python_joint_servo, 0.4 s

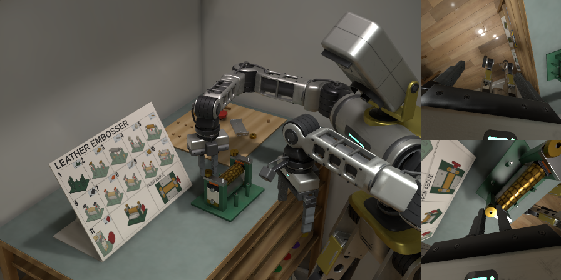R joints 91 53 -84 104 92 -96 141, 440 -238 134, 0 0 -100, -100 1 0, 25. L joints 123 45 -97 111 -62 97 -113, 369 164 264, 0 0 -100, 0 -100 0, 110. Torso joints 414. Base. Camera 862 1045 1045, -27 -81 -51, -95 32 -1
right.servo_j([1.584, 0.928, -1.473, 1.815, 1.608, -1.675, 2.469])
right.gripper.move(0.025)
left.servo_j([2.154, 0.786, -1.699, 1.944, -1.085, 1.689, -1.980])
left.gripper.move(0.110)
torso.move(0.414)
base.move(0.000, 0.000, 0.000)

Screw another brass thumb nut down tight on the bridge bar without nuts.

right.servo_j([1.580, 0.929, -1.475, 1.817, 1.604, -1.669, 2.855])
right.gripper.move(0.000)
left.servo_j([2.149, 0.788, -1.702, 1.949, -1.090, 1.683, -1.978])
torso.move(0.417)
